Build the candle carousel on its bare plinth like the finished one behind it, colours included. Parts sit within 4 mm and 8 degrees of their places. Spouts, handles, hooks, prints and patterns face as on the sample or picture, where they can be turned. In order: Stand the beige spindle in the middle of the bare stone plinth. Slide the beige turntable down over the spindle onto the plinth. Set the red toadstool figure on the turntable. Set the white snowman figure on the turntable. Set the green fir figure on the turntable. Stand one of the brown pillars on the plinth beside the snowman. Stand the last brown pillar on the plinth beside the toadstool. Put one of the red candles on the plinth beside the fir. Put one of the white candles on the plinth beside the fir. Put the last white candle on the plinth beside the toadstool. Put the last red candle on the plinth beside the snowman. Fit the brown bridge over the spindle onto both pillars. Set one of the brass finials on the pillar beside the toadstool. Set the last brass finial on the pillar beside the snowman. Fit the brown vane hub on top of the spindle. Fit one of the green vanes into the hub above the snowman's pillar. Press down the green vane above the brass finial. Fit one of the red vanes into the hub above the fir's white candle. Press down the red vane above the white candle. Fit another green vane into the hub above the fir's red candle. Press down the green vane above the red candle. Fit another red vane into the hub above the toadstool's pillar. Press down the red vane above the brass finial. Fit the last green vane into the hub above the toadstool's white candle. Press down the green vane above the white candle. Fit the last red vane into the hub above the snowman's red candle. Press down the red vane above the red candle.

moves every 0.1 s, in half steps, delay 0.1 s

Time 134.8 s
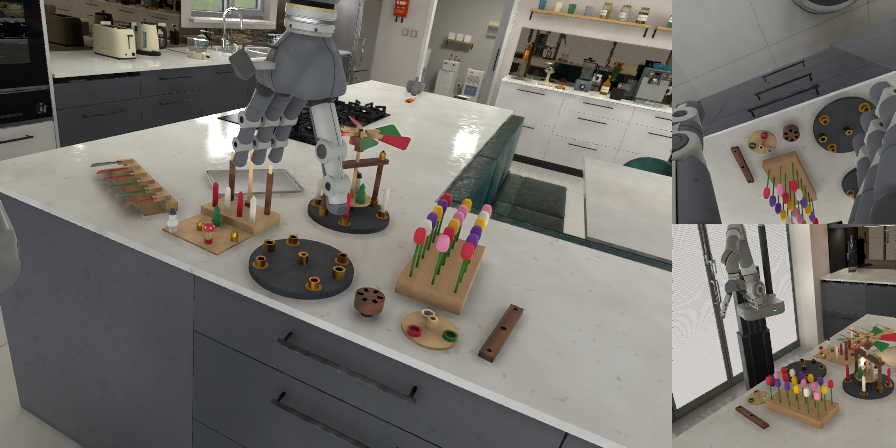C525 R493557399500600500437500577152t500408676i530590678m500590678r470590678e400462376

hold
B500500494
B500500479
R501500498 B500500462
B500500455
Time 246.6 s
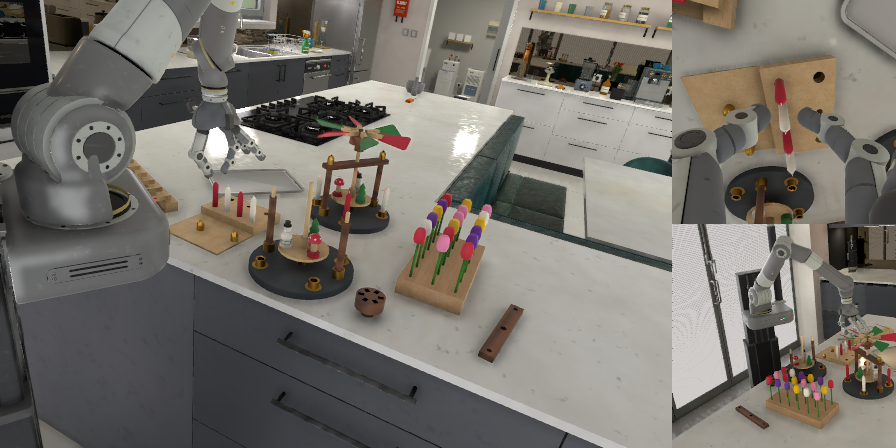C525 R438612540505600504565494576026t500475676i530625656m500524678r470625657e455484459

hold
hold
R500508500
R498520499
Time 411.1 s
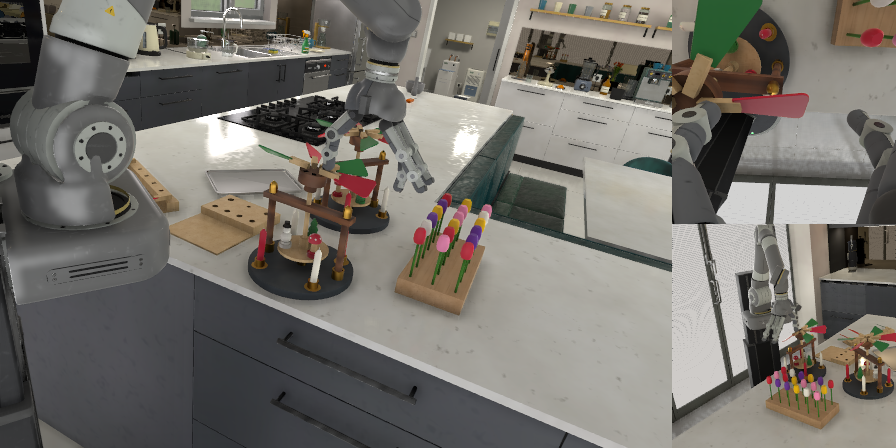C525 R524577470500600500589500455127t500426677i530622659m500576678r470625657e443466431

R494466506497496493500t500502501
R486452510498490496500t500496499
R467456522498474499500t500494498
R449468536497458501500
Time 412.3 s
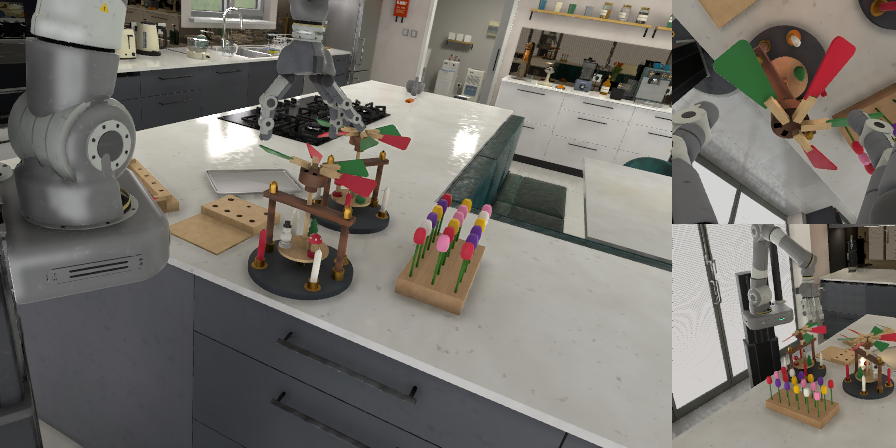C525 R488568495505600496586498551131t500422676i530622659m500576678r470625657e430462424

R420516556497438501500
R420516556497438498500
R420518556497438498500
R419520557498438499500
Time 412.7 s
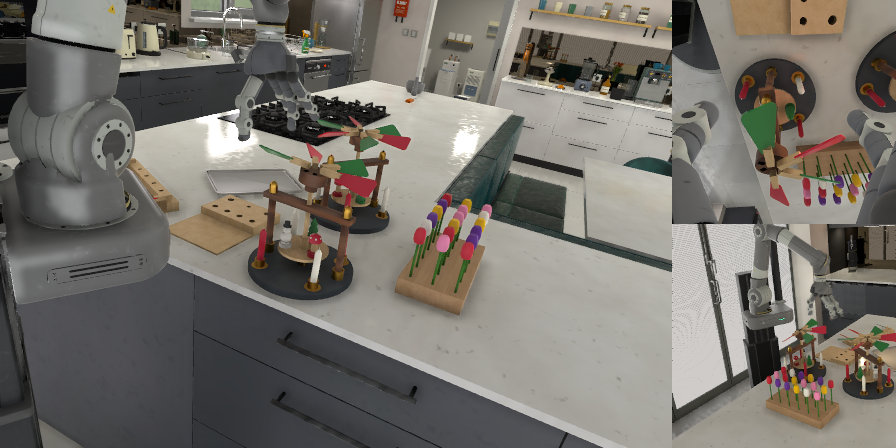C525 R471571507508600496552499585131t500422676i530622659m500576678r470625657e428462427

R419520557499438497500
R418522555499436497500
R417524556499436497500
R419524557501438498500
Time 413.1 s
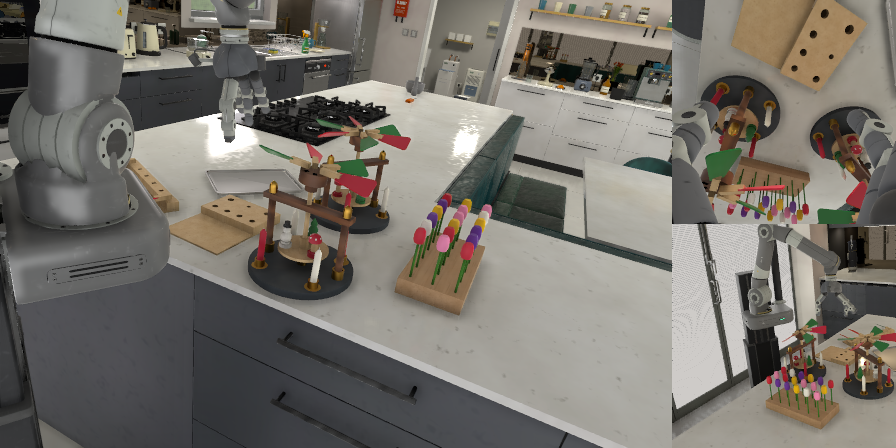C525 R452576520512599499505500600131t500422676i530622659m500576678r470625657e426464433

R420524556501438498500
R417524556502438497500e484512537
R417526556502438497500
R416528558502438497500
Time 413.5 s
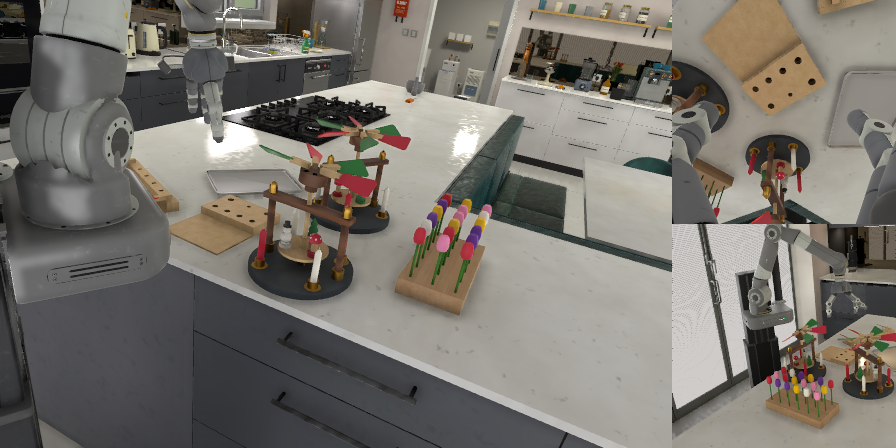C525 R431583534513599506452501588131t500422676i530622659m500576678r470625657e423467443

R416530558504438498500
R417530556504438498500
R417530556504438498500
R415530560504438498500
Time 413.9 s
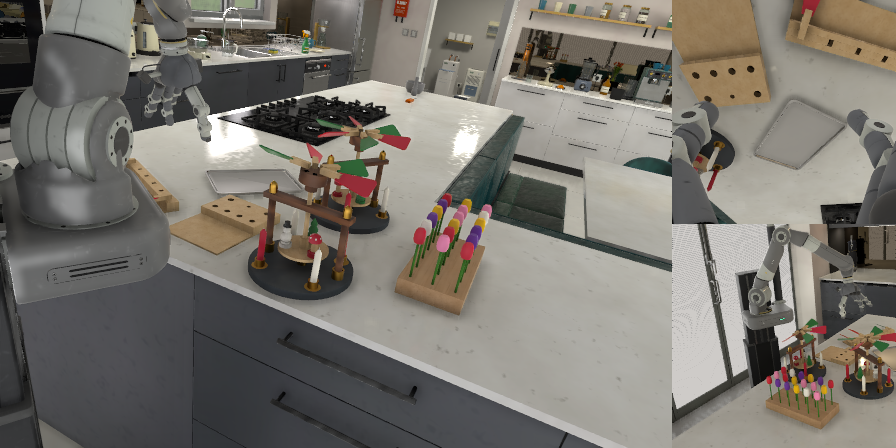C525 R415588546511599512420502560131t500422676i530622659m500576678r470625657e421471451

R416532561506438499500
R418532559506440499500
R417534556504442500500
R418534559504442500500
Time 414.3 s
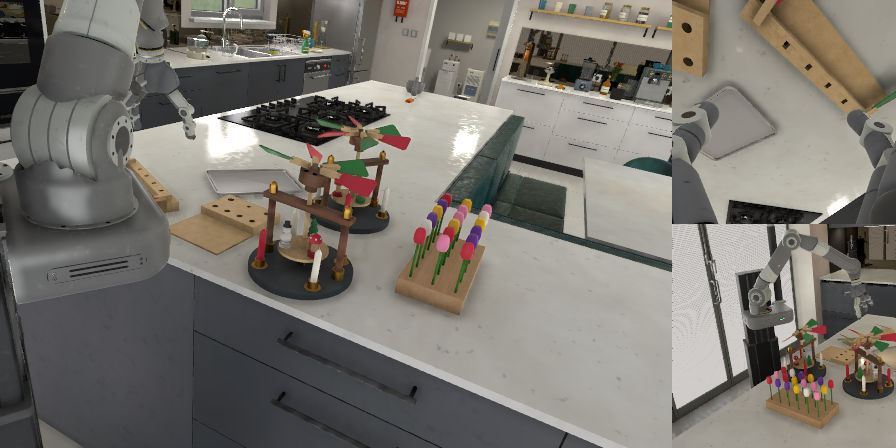C525 R396596559506598519401503517131t500422676i530622659m500576678r470625657e419478463

R420536558504444500500
R420538558506446502500
R419538557506448502500
R420540558504450500500
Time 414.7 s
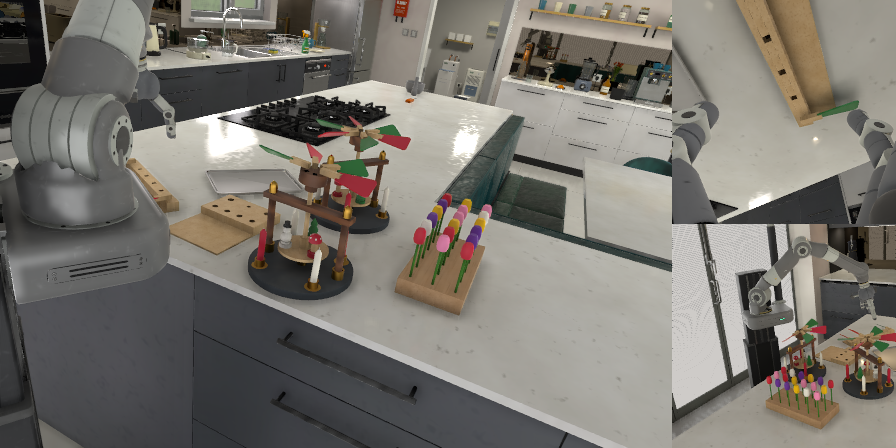C525 R377604572497598522404503474131t500422676i530622659m500576678r470625657e417490476

R421544557504454500500
R424546556505460503500
R429548552503470502500
R439550544503480502500
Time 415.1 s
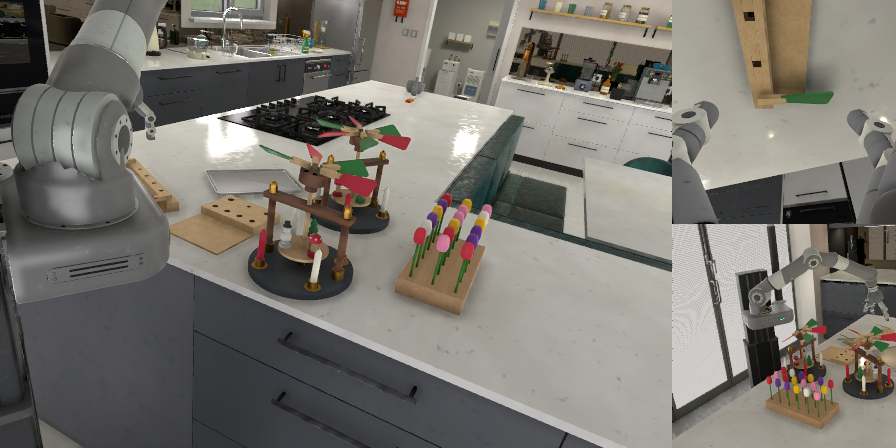C525 R360614585489597521418503443131t500422676i530622659m500576678r470625657e412507489

R457544530
R480530516
R494514506
hold
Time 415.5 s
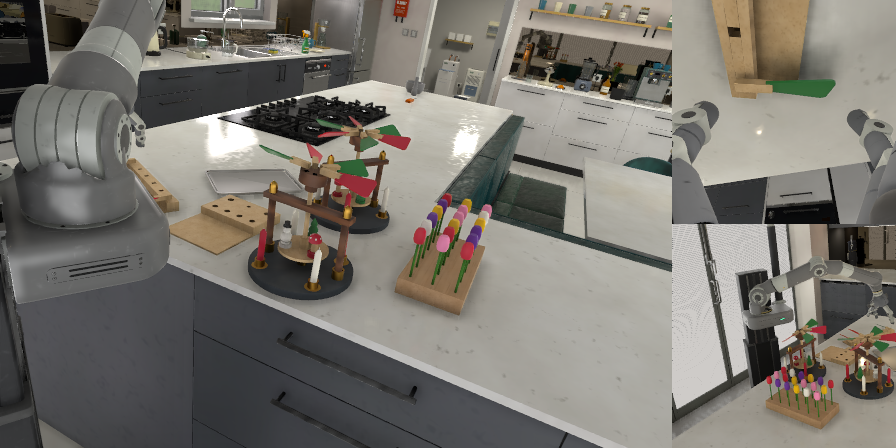C525 R351622591487597521421503438131t500422676i530622659m500576678r470625657e406521495

R500500500500500500500
hold
hold
hold
hold
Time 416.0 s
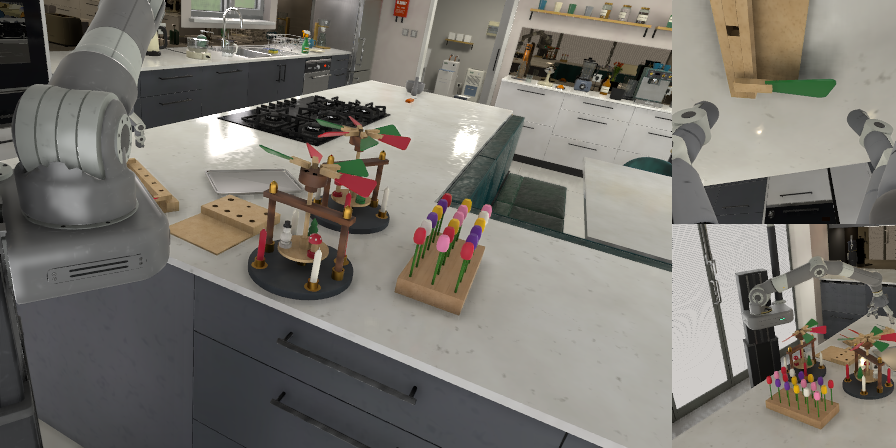C525 R351623591487597521421503438131t500422676i530622659m500576678r470625657e405522495

R503498499
hold
R501500498
R499500497
hold
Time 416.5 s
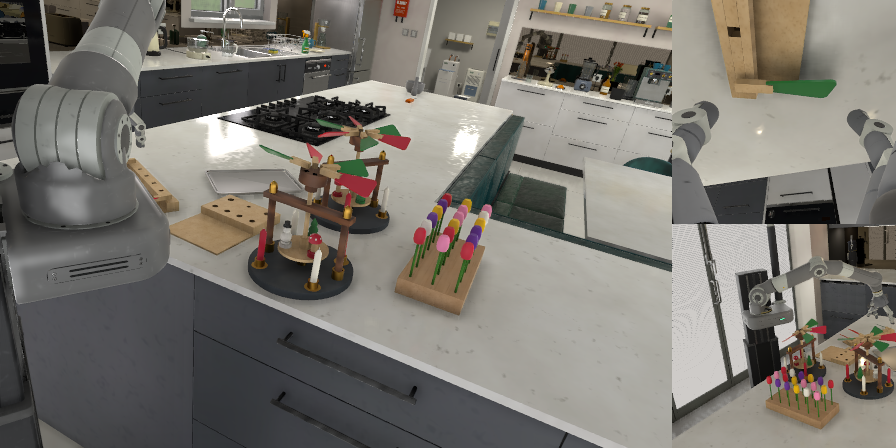C525 R351622591487597521421503438131t500422676i530622659m500576678r470625657e406521495

hold
R503514499
R503530499
R503542502500502500500
R502544501
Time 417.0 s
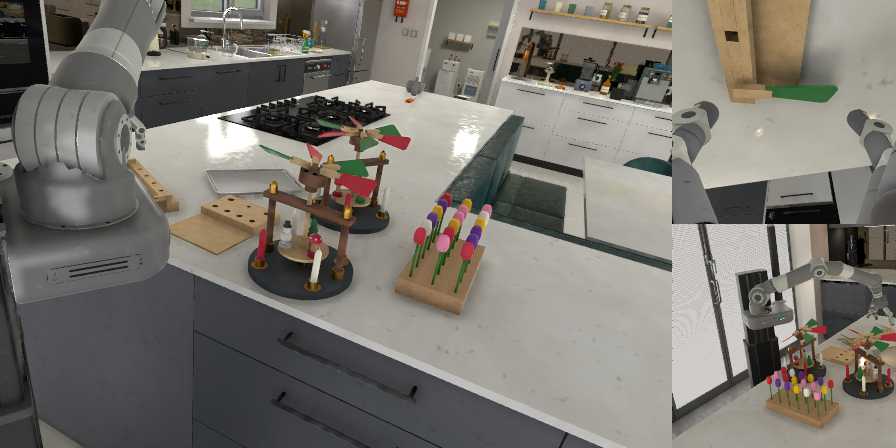C525 R352626590487597521421503438131t500422676i530622659m500576678r470625657e406523495

R501536498
R503524499
R502510501
hold
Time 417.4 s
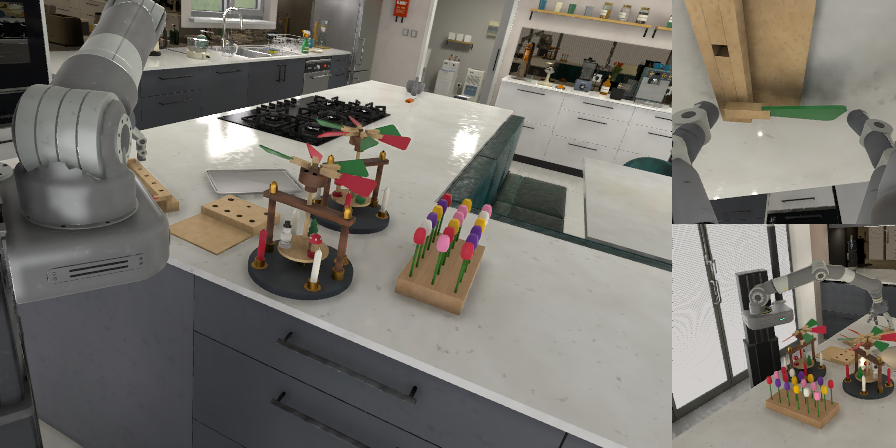C525 R352634591487597521421503439131t500422676i530622659m500576678r470625657e405527497

hold
Rt500506500i500502498m500496500
Rt500514500m500489500
Rm500488500
Rt500508500i500503497m500490500
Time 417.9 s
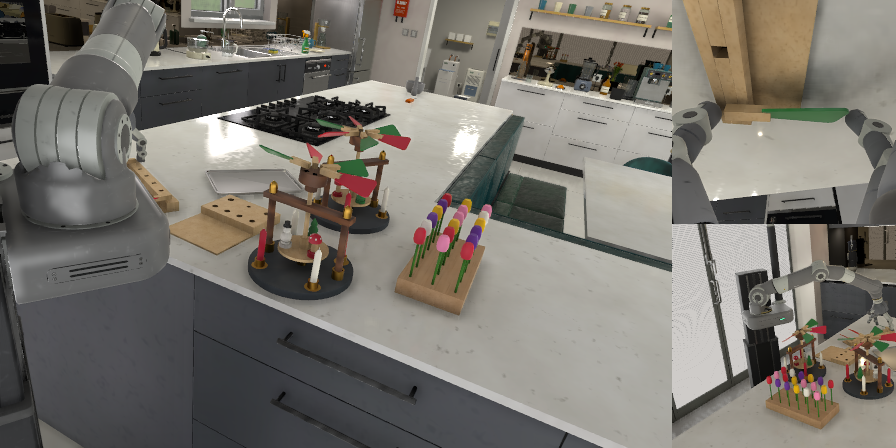C525 R352634591487597521421503439121t500427676i530622660m500572678r470625657e405527497

Rt500497501i500503497m500496501
Rt500503502i500500499m500486502r500495504
Rt500511502i500496503m500476501r500493506
Rt500515501i500494505m500475500r500493506
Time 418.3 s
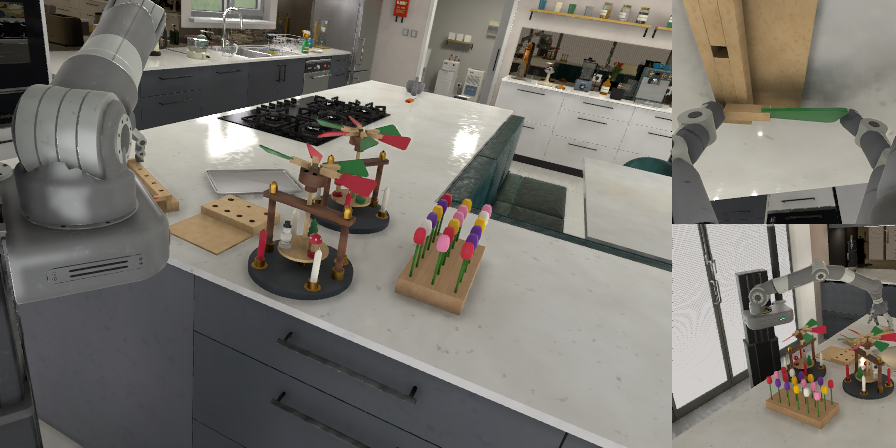C525 R352634591487597521421503439114t500429677i530619662m500566679r470622659e405527497

Rt500518500i500494504m500473499r500492506
Ri500496503r500492506
Ri500496502r500492506
Rt500517500i500494504m500475498r500492505
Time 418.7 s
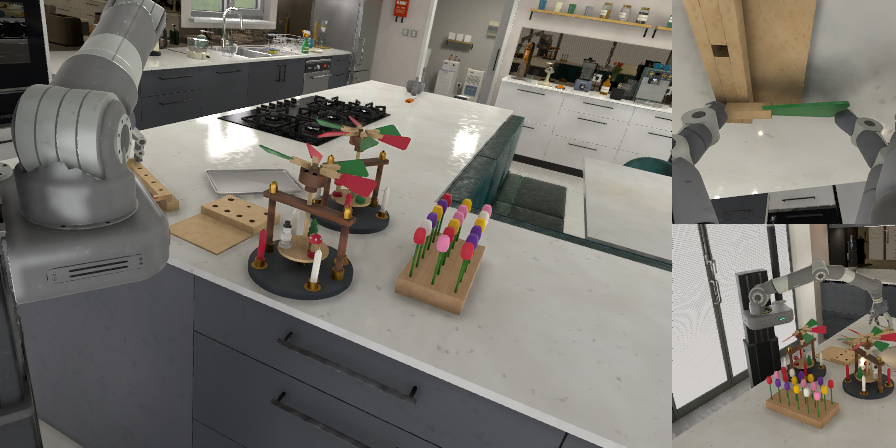C525 R352633591487597522420503439103t500433676i530611668m500559678r470614665e405527497

R499508497501498498500t500516500i500496503m500476498r500492505
Rt500514500i500494503m500479499r500493504
Rt500510500i500497501m500484499r500492504
Rt500506500i500501500m500490500r500495502
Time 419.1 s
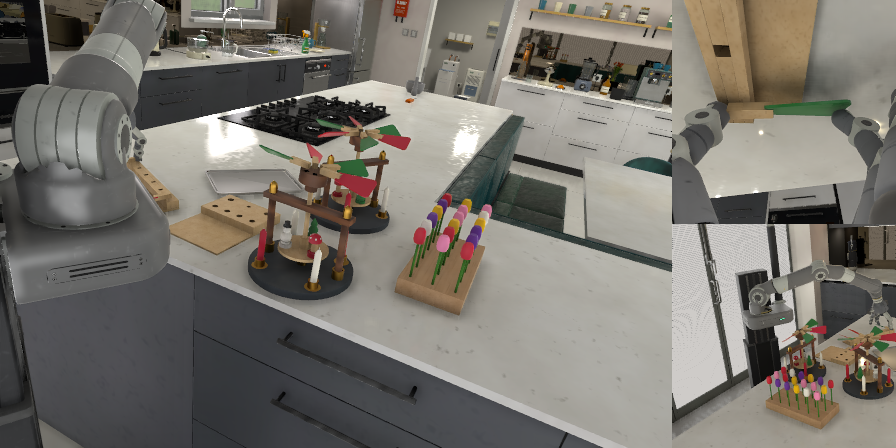C525 R352633591487597522420503439102t500434676i530606672m500559678r470605671e405527497

Rt500502500i500503499m500497500r500501499
Rt500499500i500501500m500501500r500506497
Rt500498500i500501500m500502500
Rt500497500m500504500r500503499
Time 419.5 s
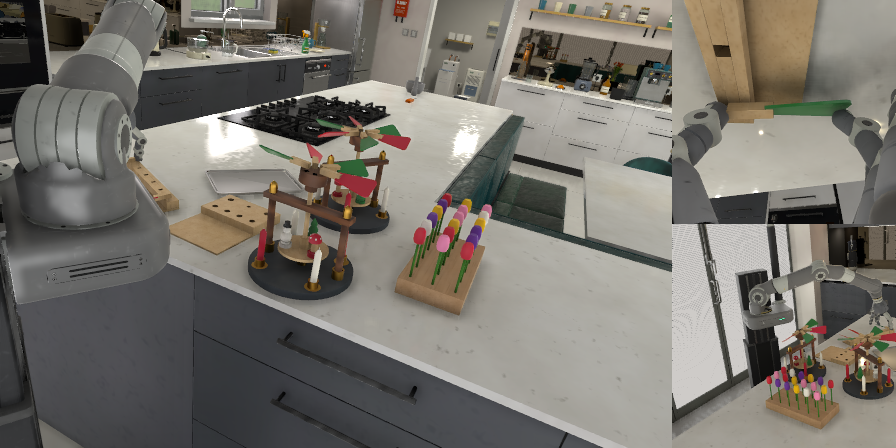C525 R352633591487597522420503439104t500433676i530607671m500560678r470603672e405527497

Rt500496500m500505500
Rt500488500i500506496m500516500r500509494
Rt500484499i500514490m500522499r500513491
Rt500488500m500520499r500513491
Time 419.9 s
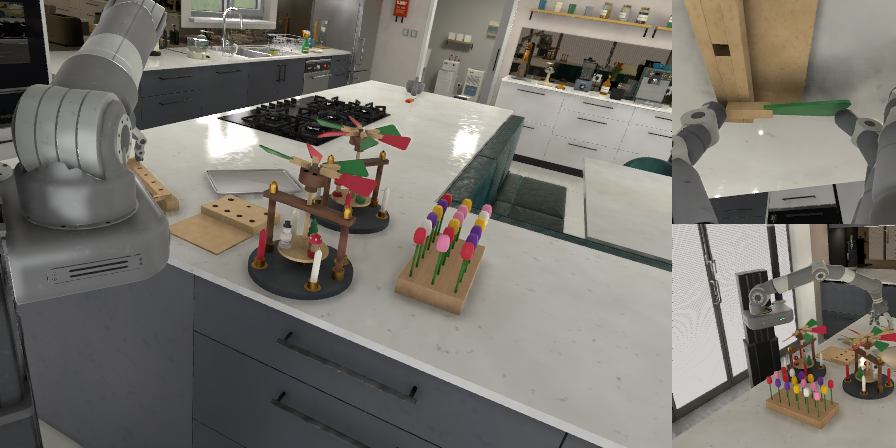C525 R352633591487597522421503439115t500428676i530607671m500566678r470608670e405527497

Rt500496500i500507494m500506500r500510492
Rt500501500i500505496m500498500r500506495
Ri500505496m500494501
Rt500501500r500503497
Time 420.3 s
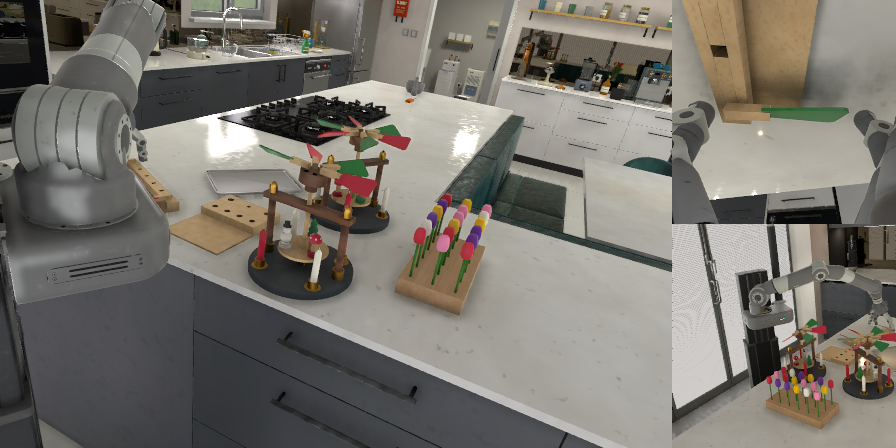C525 R352634591488597522421504439138t500419676i530617664m500580678r470622659e405527497

Ri500505496
Ri500504496
hold
Ri500504496
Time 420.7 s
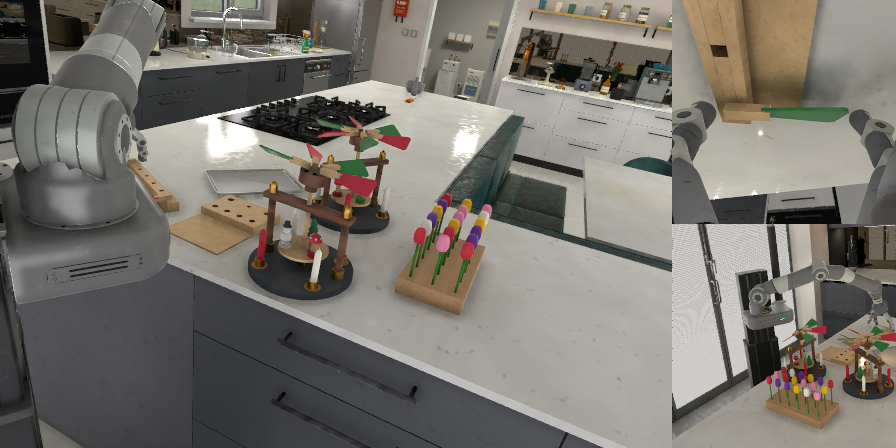C525 R352634591488597522421504439136t500419676i530621660m500578678r470624657e405527497

R501498498
R501488498
R500474500
R500458500
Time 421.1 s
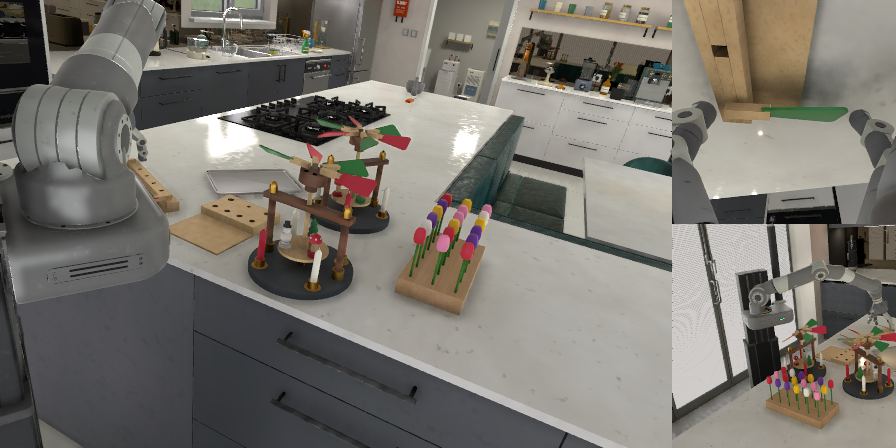C525 R352633591488597522421504439135t500420676i530621660m500578678r470624657e405526497

R501448498t500502500i500504497m500498500
R501460498t500504501i500503497m500494501r500499501
R500478500t500502500i500503497m500498500r500501500
R500492500t500506501i500499500m500491501r500498502
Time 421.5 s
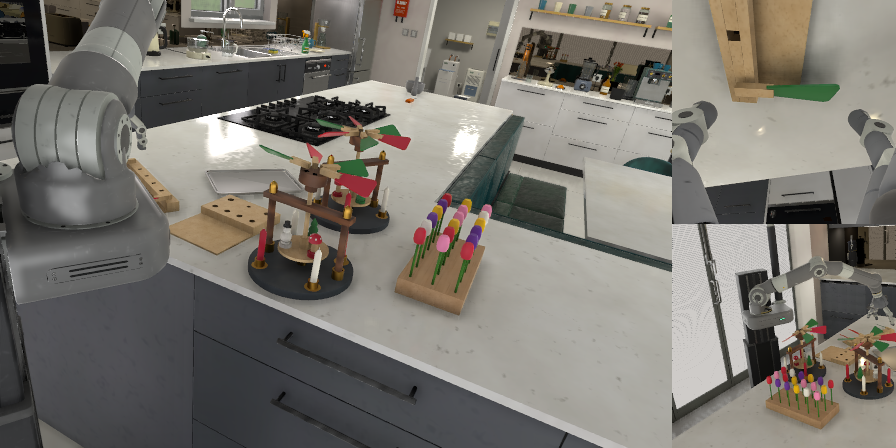C525 R352623591488597522421504439130t500422676i530623658m500575679r470624657e406521495

Rt500499500i500501499m500501500r500500499
Rt500499499m500503499
Rt500498499r500504497
R500504500r500503497
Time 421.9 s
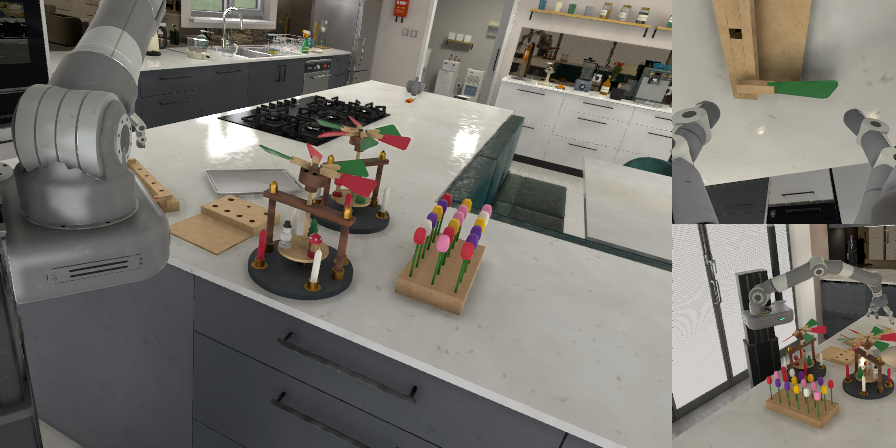C525 R352623591488597522421504439128t500423676i530624657m500574679r470621661e406521495

R500516500r500504496
R500528500
R501540498r500501499
R501544498500502500500
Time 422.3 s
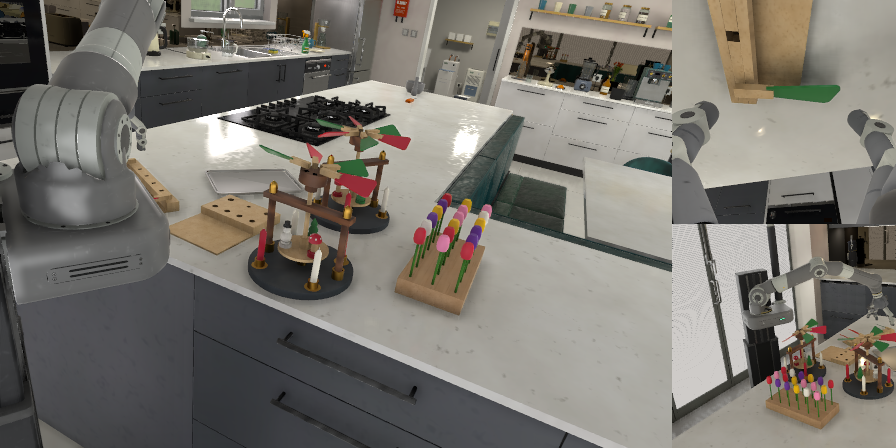C525 R352626591488597522421504439131t500422676i530625657m500576678r470624657e405523495

R500536500
R500524500
R500510500
R501502498
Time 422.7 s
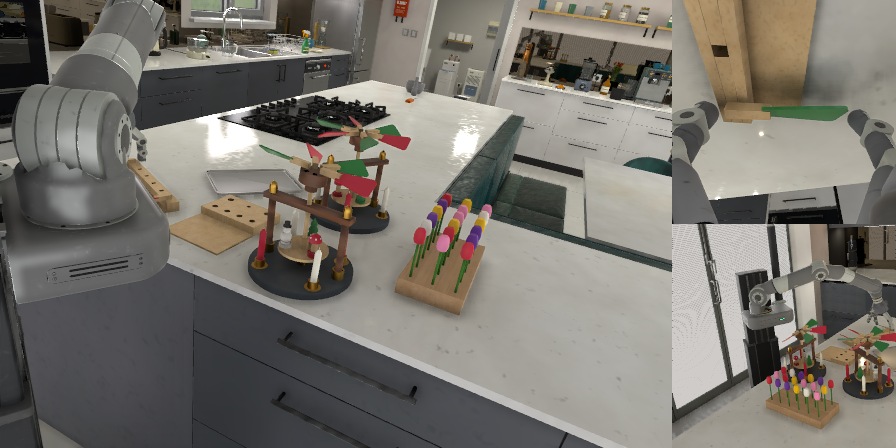C525 R352634591488597522420504439131t500422676i530625657m500576678r470624657e405527497

hold
Rt500509500m500491500
Rt500512500m500487500
Rm500488500
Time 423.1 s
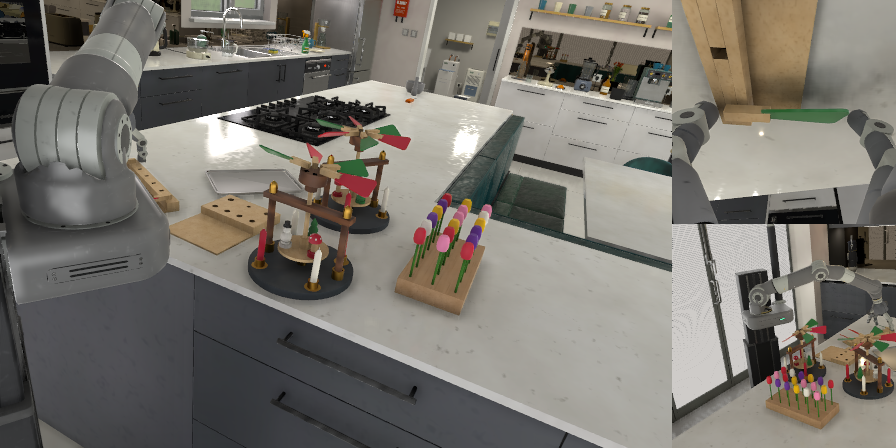C525 R352634591488597522421504439128t500423676i530625657m500575678r470624657e405527497

Rt500507500m500499500
Rt500498501i500499501m500493501r500499501
Rt500504502i500494505m500483501r500495505
Rt500511503i500493506m500472501r500493506
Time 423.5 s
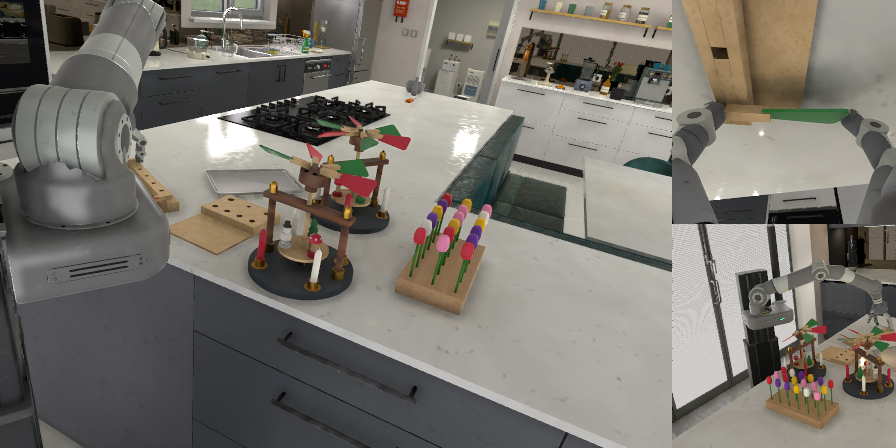C525 R352634591488597522421504439116t500430676i530625657m500569678r470624657e405527497

Rt500514502i500492506m500474500r500493506
Rt500519501i500492506m500472499r500492506
Ri500492506r500492506
Ri500492505r500492506
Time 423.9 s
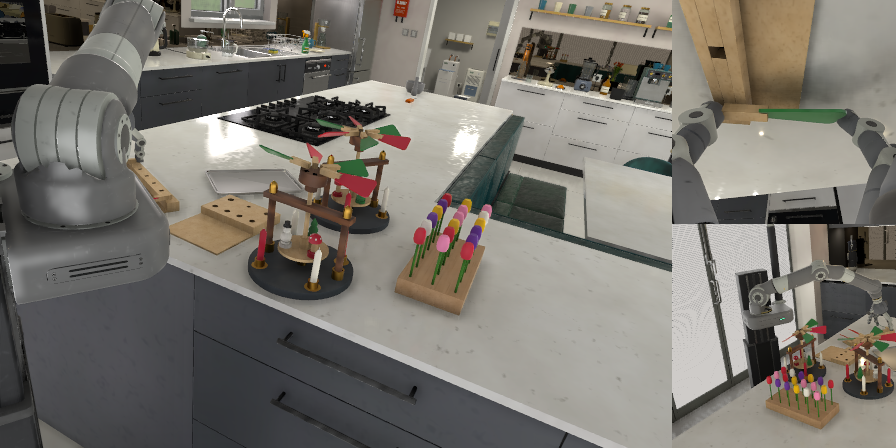C525 R352634590488597522421504439113t500429677i530616664m500565678r470617664e405527497

Rt500517501i500492505r500492505
Ri500492505m500471499r500492505
R500494500i500492505
R502480501i500492505r500494504
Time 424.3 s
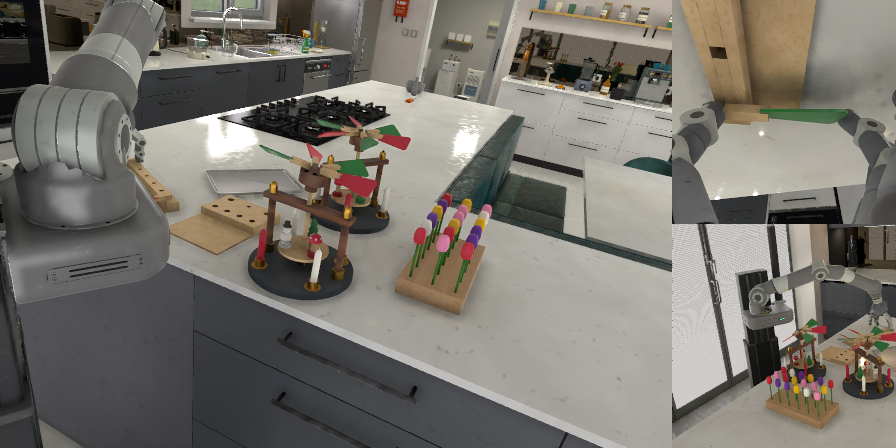C525 R352634590488597522421504439113t500429676i530606670m500565678r470606671e405527497

R500462500i500492504
R500446500
R512440489500512500500r500500499
R530438472499536502500i500498501r500502499
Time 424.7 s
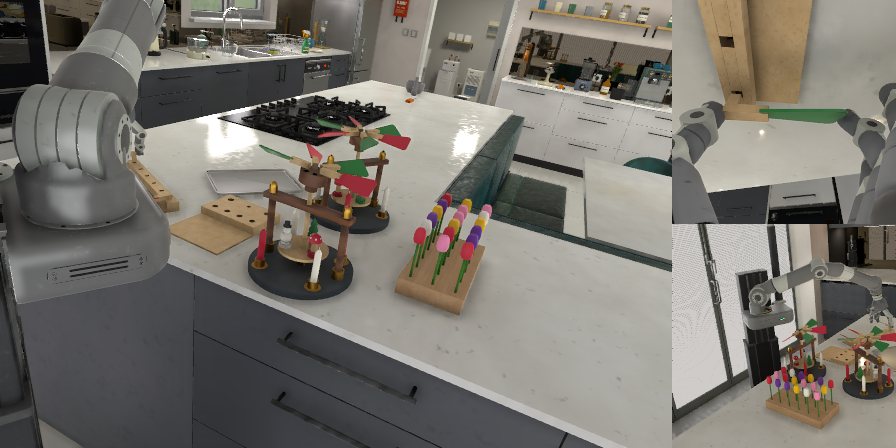C525 R352625590488597522420504440112t500430676i530596676m500565678r470601674e406519494

R545438460499554502500r500501499
R552442452500562500500m500472499r500498501
R553450451500564500500t500518501r500499500
R554454452500566500500r500498501
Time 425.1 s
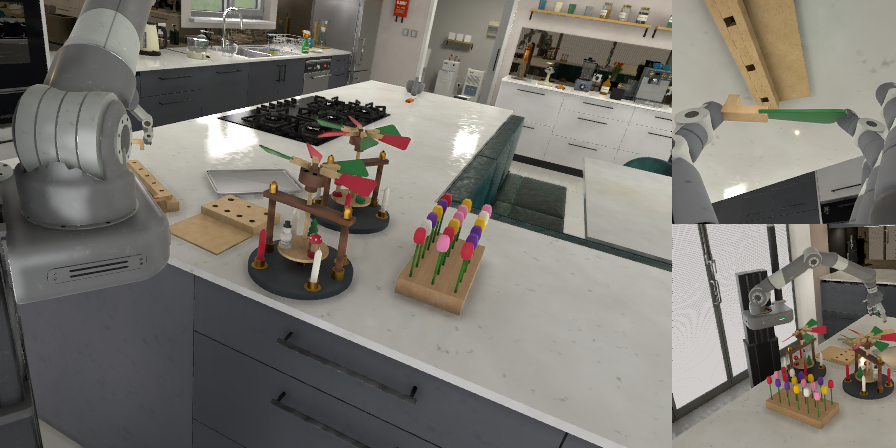C525 R361613583495597526404503472113t500429676i530595676m500564678r470601674e407505487

R554456452498564499500
R553460451498564499500r500497501
R552462455498564499500
R552464455498562499500
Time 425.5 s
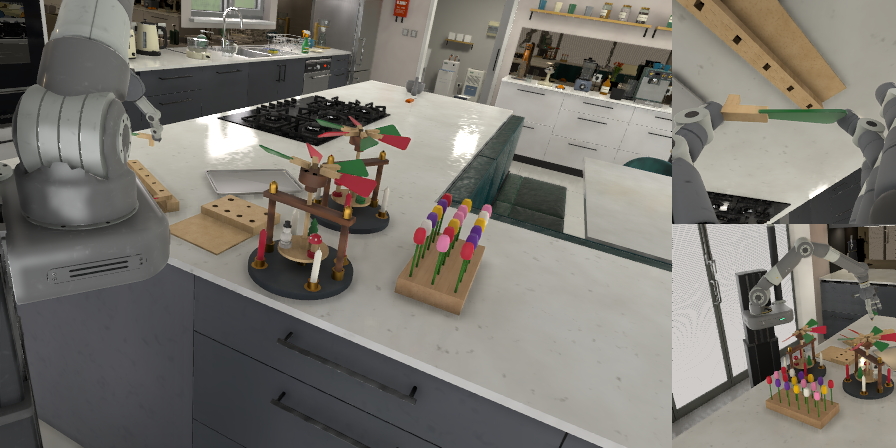C525 R373604572508596525402502522113t500429676i530595676m500565678r470599675e405491476

R552466455499562497500r500497501
R552466455501562498500
R552468455500562500500
R553468453498562499500
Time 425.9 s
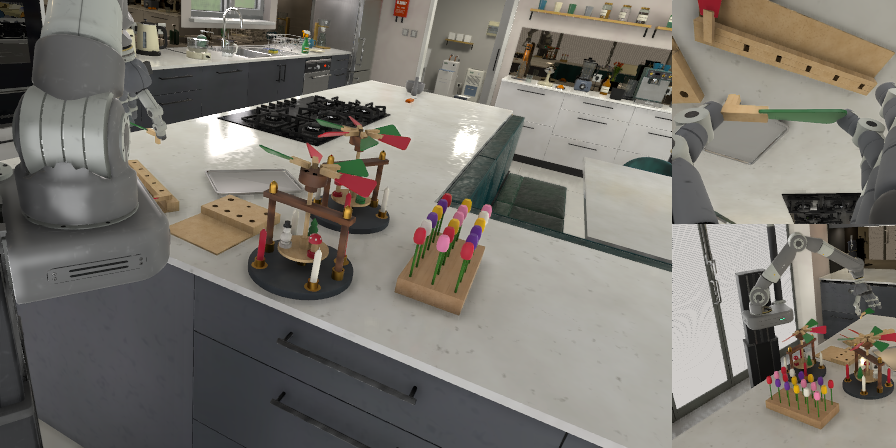C525 R386596562519596520424501565113t500429676i530595676m500565678r470596676e404483467

R555470454498562499500e491482473
R554470456498562499500e494484475
R552470455498562499500
R555472454499562497500
